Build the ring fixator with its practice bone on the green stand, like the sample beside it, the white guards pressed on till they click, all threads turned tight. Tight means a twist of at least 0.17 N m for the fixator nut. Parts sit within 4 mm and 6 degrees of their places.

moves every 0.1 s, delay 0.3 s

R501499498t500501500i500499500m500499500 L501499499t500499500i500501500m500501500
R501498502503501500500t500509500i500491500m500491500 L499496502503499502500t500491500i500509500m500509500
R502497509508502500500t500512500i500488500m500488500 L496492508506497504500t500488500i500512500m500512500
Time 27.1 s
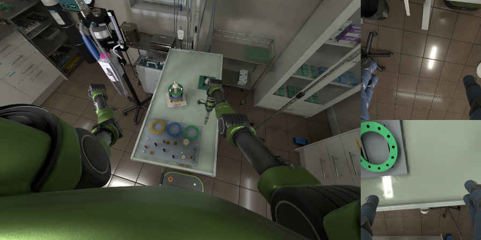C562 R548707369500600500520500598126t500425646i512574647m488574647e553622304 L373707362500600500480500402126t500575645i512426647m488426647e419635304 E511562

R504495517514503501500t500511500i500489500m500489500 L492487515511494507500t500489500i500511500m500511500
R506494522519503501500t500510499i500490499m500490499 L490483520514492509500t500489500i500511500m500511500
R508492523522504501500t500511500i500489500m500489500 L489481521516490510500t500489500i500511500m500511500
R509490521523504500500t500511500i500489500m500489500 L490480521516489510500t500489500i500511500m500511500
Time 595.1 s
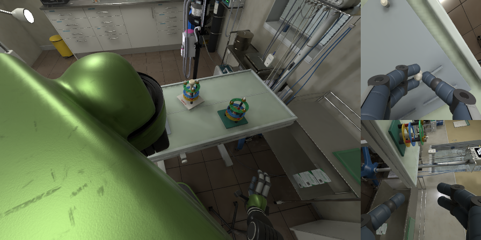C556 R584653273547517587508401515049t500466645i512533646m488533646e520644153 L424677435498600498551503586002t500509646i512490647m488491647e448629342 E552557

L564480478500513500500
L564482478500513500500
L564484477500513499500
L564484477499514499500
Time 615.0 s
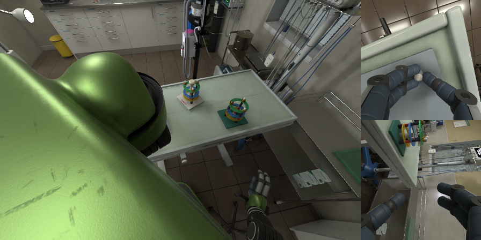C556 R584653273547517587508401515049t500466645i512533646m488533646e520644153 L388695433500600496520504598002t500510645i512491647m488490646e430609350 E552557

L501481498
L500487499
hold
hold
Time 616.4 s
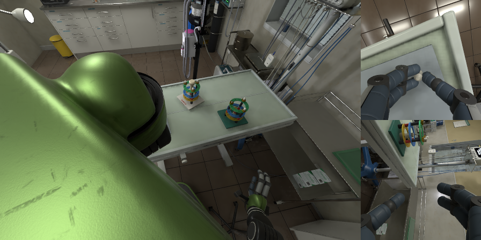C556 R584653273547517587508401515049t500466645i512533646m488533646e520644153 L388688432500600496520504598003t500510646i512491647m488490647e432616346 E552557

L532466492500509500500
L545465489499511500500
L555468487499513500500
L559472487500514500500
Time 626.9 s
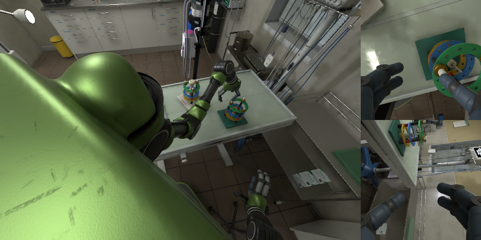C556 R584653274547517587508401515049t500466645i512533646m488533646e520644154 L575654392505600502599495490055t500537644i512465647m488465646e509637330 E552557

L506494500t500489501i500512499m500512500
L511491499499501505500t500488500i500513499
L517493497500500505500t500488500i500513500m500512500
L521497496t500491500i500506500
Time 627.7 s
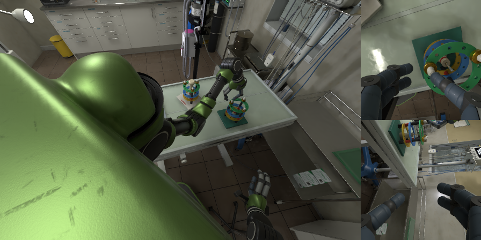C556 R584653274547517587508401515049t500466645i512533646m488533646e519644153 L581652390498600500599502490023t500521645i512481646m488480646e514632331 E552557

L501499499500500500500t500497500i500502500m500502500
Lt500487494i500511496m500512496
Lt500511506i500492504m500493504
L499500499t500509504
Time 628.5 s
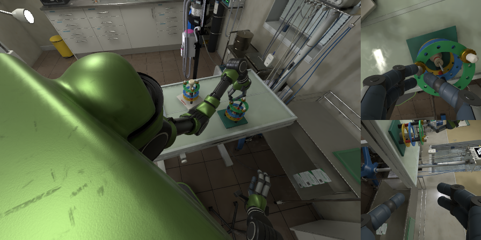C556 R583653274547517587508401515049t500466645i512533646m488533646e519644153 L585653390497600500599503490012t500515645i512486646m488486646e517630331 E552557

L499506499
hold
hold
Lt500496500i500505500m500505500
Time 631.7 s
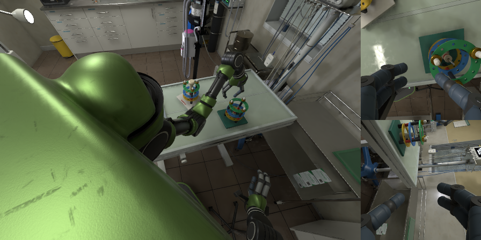C556 R583653273547517587508401515049t500466645i512533646m488533646e519644153 L570643387497600500600503503051t500535646i512467647m488467647e510635330 E552557

L432505489499484500500
L432507489499484501500
L432508489500484501500
L433508489500483501500
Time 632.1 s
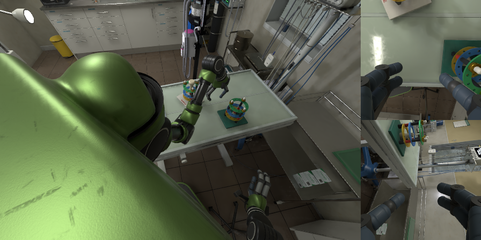C556 R584653274547517587508401515049t500466645i512533646m488533646e519644153 L546644384498600499597502522056t500537646i512464647m488465646e498643323 E552557

L433508489500483501500
L433509489500483501500
L433509489500484500500
L433510489500484500500
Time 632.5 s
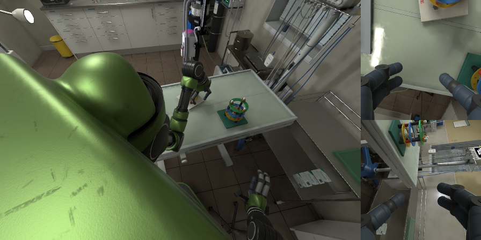C556 R584653274547517587508401515049t500466645i512533646m488533646e520644153 L522647381498600499591502542056t500537646i512464647m488464646e486650315 E552557

L433510489500484500500
L434511489500484501500
L434511489500484501500
L434512490500484501500
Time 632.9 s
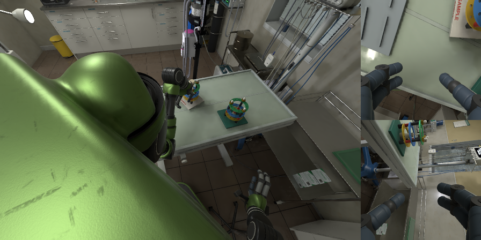C556 R584653274547517587508401515049t500466645i512533646m488533646e520644153 L502650378499600499582502557056t500537646i512464647m488464646e479653308 E552557

L434512490500484501500
L434513490500484501500
L434514489500484501500
L434516489500484501500
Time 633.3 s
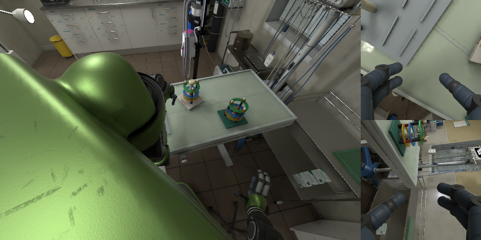C556 R584653274547517587508401515049t500466645i512533646m488533646e520644153 L476655374499600498568502574056t500537646i512464647m488464646e472655298 E552557

L435517490500484501500
L437518491500484501500
L441519491500485501500
L453519493500487501500
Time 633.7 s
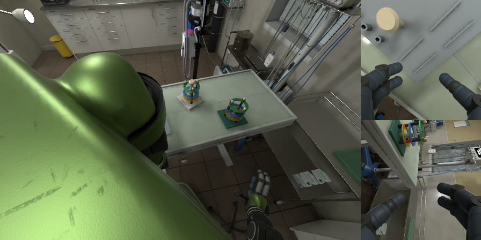C556 R584653274547517587508401515049t500466645i512533646m488533646e520644153 L455659372499600498554502584056t500537646i512464647m488464646e470655294 E552557

L467518494500491501500
L482512497501494501500
hold
hold
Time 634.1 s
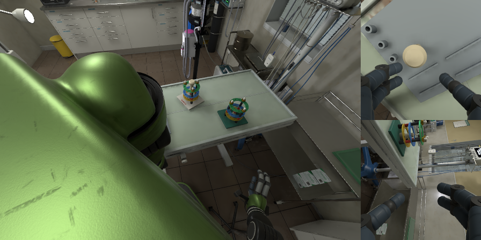C556 R584653274547517587508401515049t500466645i512533646m488533646e520644153 L435667369500600498537502593056t500537646i512464647m488464646e468656292 E552557

hold
hold
hold
L501500500
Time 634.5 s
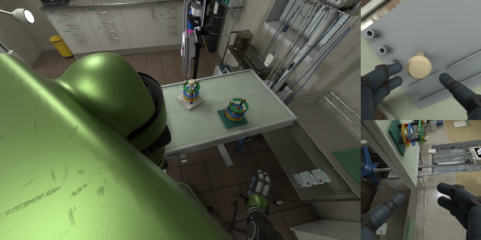C556 R584653274547517587508401515049t500466645i512533646m488533646e520644153 L433668368499600499535501594056t500537646i512464647m488464646e468656291 E552557

hold
hold
L501499499
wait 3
L498506499
L496513498499501499500
L496519498
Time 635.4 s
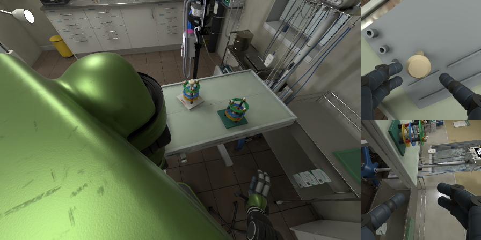C556 R584653274547517587508401515049t500466645i512533646m488533646e520644153 L433668369499600499535502594056t500537646i512464647m488464646e469656291 E552557

L498520498
L500515499
hold
hold
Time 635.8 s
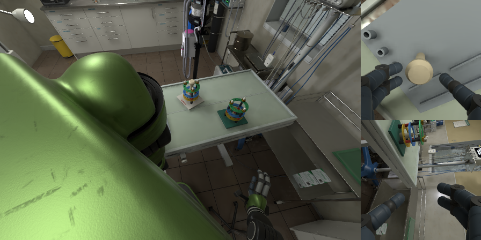C556 R584653274547517587508401515049t500466645i512533646m488533646e520644153 L432674368500600498536502593056t500537646i512464647m488464646e469656289 E552557

L500500499t500496500i500504500m500504500
Lt500495500i500505500m500505500
Lt500495500i500505500
Lt500495500i500505500m500505500
Lt500495500i500505500m500505500
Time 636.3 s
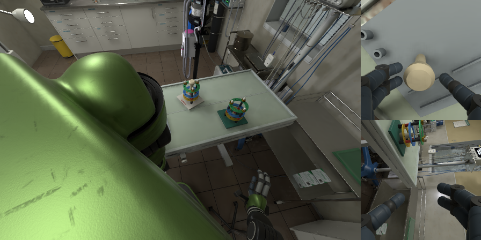C556 R584653274547517587508401515049t500466645i512533646m488533646e520644153 L432676368500600498536502593055t500537646i512464647m488465646e470656288 E552557

Lt500495500i500505500m500505500
Lt500494500i500505500m500505500
Lt500499500i500501500m500501500
Lt500496499i500503499m500502499
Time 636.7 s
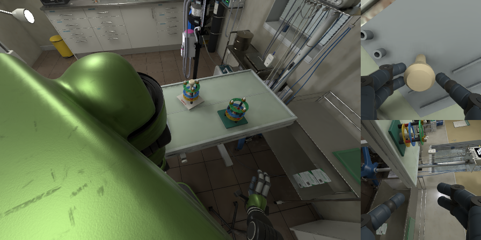C556 R584653274547517587508401515049t500466645i512533646m488533646e520644153 L432676368500600498536502593042t500530646i512471647m488471647e470656288 E552557

Lt500493498i500505499m500505499
L500498499t500490497i500507498m500507498
L500492499i500507498
L500484499i500508498m500508498
L500477500
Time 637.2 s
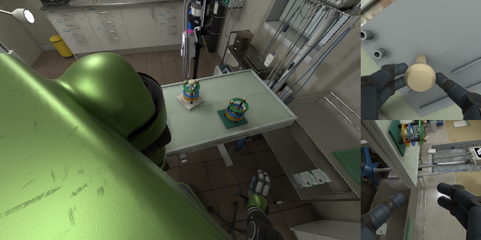C556 R584653274547517587508401515049t500466645i512533646m488533646e520644153 L432676368500600498536502593039t500528646i512472647m488473646e470656288 E552557

L500474500
L500481499
L500490499
hold
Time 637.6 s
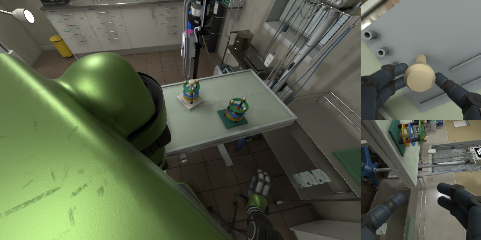C556 R584653274547517587508401515049t500466645i512533646m488533646e520644153 L432670368500600498536502593038t500527645i512472647m488473646e468656291 E552557

hold
hold
L502485500
L506470500500501500500
L522462502500504500500
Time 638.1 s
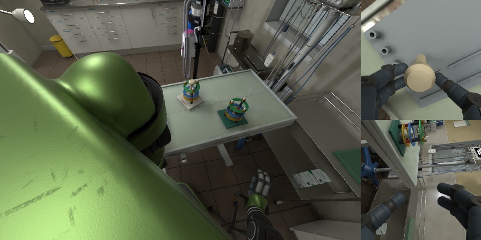C556 R584653274547517587508401515049t500466645i512533646m488533646e520644153 L432667368500600498536502593038t500527645i512472647m488473646e468656292 E552557

L541464504500507500500
L556470506500508500500
L562473507500509500500
L564477507500509500500
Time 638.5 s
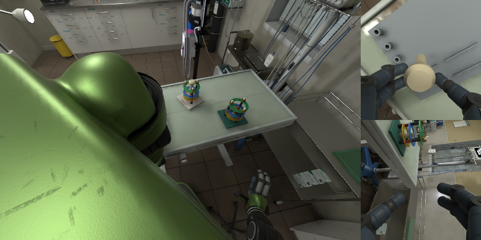C556 R584653274547517587508401515049t500466645i512533646m488533646e520644153 L439657369500600498539502592038t500527645i512472647m488473646e466655296 E552557

L565479507500509500500
L565482506500509499500
L566483506500509499500
L566483507500509499500
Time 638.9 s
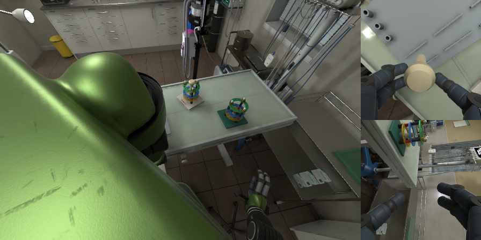C556 R584653274547517587508401515049t500466645i512533646m488533646e520644153 L458649371498600498548502588038t500527645i512472647m488473646e468655299 E552557

L566484507500509499500
L566485507500509499500
L566486507500510499500
L566486507500512499500
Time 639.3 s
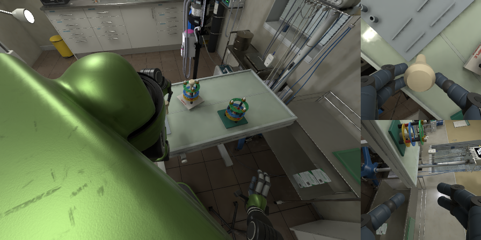C556 R584653274547517587508401515049t500466645i512533646m488533646e520644153 L484642374498600498558503581038t500527645i512472647m488473646e474653307 E552557

L566486507500515499500
L566487507500518499500
L566488507500520500500
L566489507500522500500
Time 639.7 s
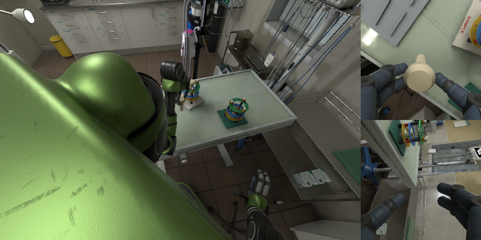C556 R584653274547517587508401515049t500466645i512533646m488533646e520644153 L504638376498600498567503574038t500527645i512472647m488473646e480651312 E552557

L567490507500522499500
L567491507500523499500
L566491506500523499500
L566492506500523499500
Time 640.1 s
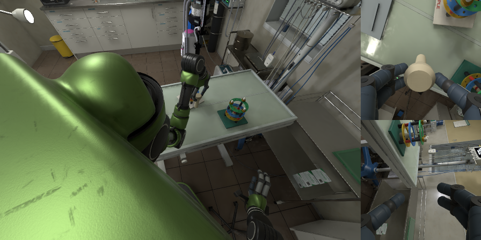C556 R584653274547517587508401515049t500466645i512533646m488533646e520644153 L531634379497600498585504552038t500527645i512472647m488473646e494645322 E552557

L566493507500523499500
L567495507500523499500
L567497507501523499500
L566500507501523499500
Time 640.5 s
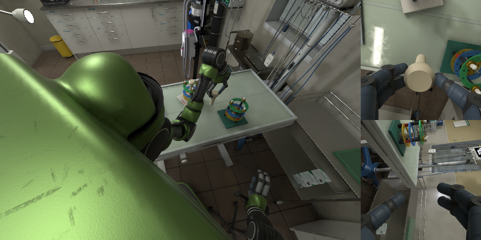C556 R584653274547517587508401515049t500466645i512533646m488533646e519644153 L555632381497600498596504526038t500527645i512472647m488473646e506637329 E552557

L565503507500523499500
L563509507500522499500
L558514507500521499500
L543520505501517499500
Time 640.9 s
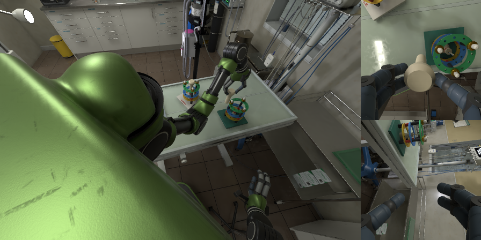C556 R584653274547517587508401515049t500466645i512533646m488533646e519644153 L578632384496600499600504498038t500527645i512472647m488473646e518628333 E552557

L527521503501513499500
L511516502500508499500
hold
L499502500500501499500
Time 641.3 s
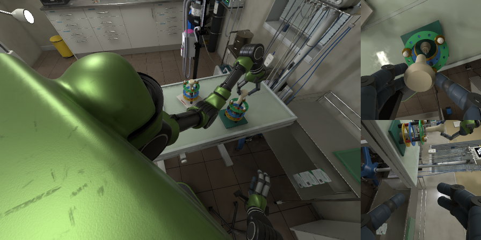C556 R583653273547517587509401515049t500466645i512533646m488533646e519644153 L595638386496600500597504476038t500527645i512472647m488473646e526620335 E552557

hold
hold
hold
hold
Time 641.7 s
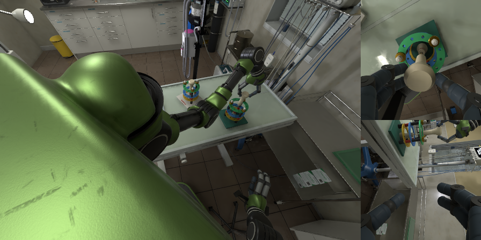C556 R583653273547517587508401515049t500466645i512533646m488533646e519644153 L597640386497600500596503473038t500527645i512472647m488473646e526619335 E552557

L498498499
hold
hold
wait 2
L499504500
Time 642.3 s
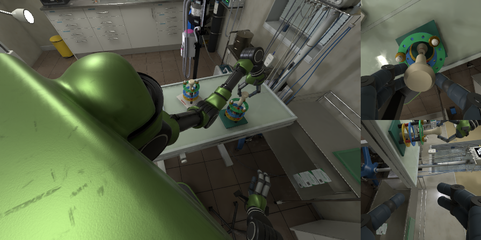C556 R583653273547517587508401515049t500466645i512533646m488533646e519644153 L596640386497600500596503473038t500527645i512472647m488473646e526620335 E552557

L499509500
L498513500500500499500
L499514499
L499518499
L499524499
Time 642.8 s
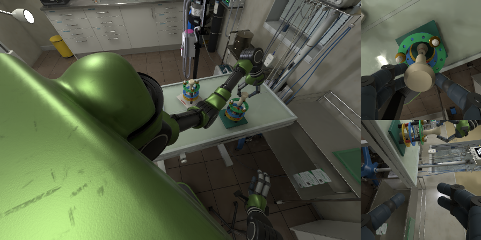C556 R583653273547517587508401515049t500466645i512533646m488533646e519644153 L596642386497600500596503473038t500527645i512472647m488473646e525621334 E552557

L499526499
L499524499
L499516499
hold
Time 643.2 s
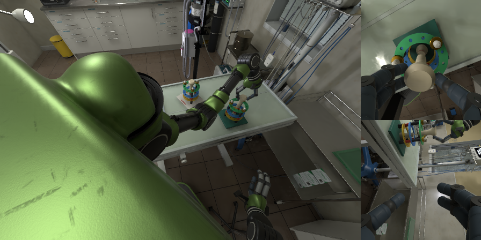C556 R583653273547517587508401515049t500466645i512533646m488533646e519644153 L596649386498600500596502473038t500527645i512472647m488473646e524624333 E552557

hold
hold
Lt500494499i500506499m500506499
Lt500498500i500502500m500502500
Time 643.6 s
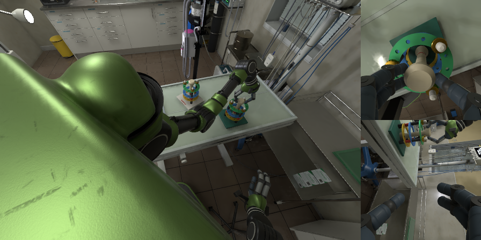C556 R583653273547517587508401515049t500466645i512533646m488533646e519644153 L596655386498600500596502473038t500527645i512472647m488473646e523625332 E552557

Lt500501500i500499500m500499500
Lt500502500i500498500m500498500
Lt500503500i500496500m500496500
Lt500504500i500495500m500495500
Lt500507500i500494500m500493500
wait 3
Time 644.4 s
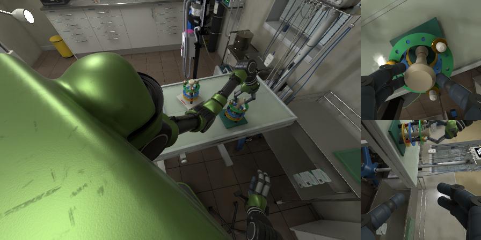C556 R583653273547517587508401515049t500466645i512533646m488533646e519644153 L596655386498600500596502473046t500532646i512468647m488469647e523625332 E552557

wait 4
L499497499t500504500i500496500m500496500
L499487499t500513500i500487500m500488500
L498475498t500517500i500483500m500483500
L492463493
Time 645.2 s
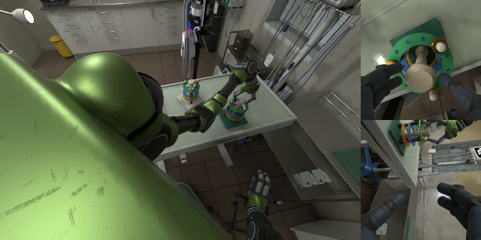C556 R583653273547517587508401515049t500466645i512533646m488533646e519644153 L596655386498600500596502473055t500537645i512465647m488464646e523625332 E552557

L484459486
L474464478
L468473473
L470483475
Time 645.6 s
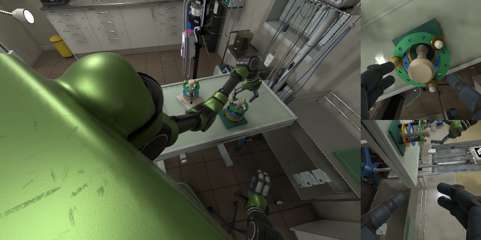C556 R583653273547517587508401515049t500466645i512533646m488533646e519644153 L595648385498600500596502473084t500551646i512450647m488450647e523624333 E552557

L477489480
L486494488
L494497494
hold
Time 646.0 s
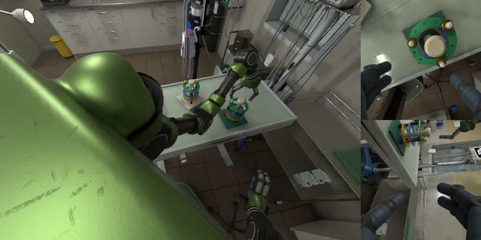C556 R583653274547517587508401515049t500466645i512533646m488533646e519644153 L585637377498600500596502473089t500554646i512448647m488447647e519630330 E552557

hold
hold
hold
hold
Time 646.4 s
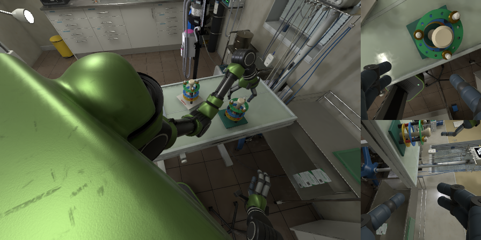C556 R584653274547517587509401515049t500466645i512533646m488533646e519644153 L583636375498600500596502473090t500554646i512448647m488447647e519630329 E552557

hold
hold
hold
hold
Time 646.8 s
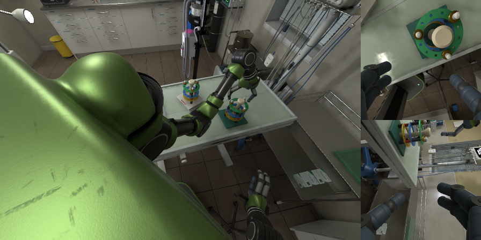C556 R583653274547517587508401515049t500466645i512533646m488533646e519644153 L583636375498600500596502473090t500554646i512448647m488447647e519630329 E552557

hold
hold
hold
hold
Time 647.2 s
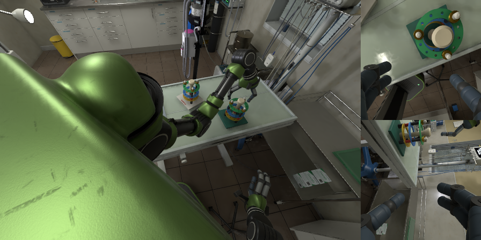C556 R583653274547517587508401515049t500466645i512533646m488533646e519644153 L583636375498600500596502473090t500554646i512448647m488447647e519630329 E552557

done
